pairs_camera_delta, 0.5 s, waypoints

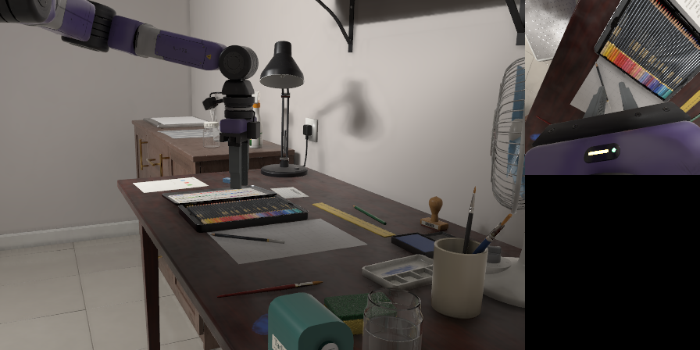R -52 15 1164, -1 98 20, 32 -19 93, 30. Camera 375, 0 -98 -21

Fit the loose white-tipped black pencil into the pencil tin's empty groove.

position x=+20 y=+98 z=-28 rotation rx=+0.0 ry=-0.7 rz=-0.3
